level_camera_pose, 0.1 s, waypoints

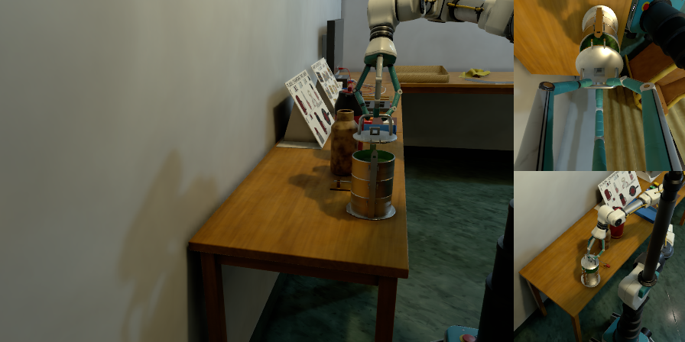R 295 253 1066, -15 85 -51, 73 -25 -63, 21, tips 0 -23 199, 20 11 200, -4 2 197. Camera 523, -1 35 94, 100 4 0
R574563517485585449573475437021t500500500i500500500m500500500

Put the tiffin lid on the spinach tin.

R574568517485584448573474437024t500504499i490505498m519488490
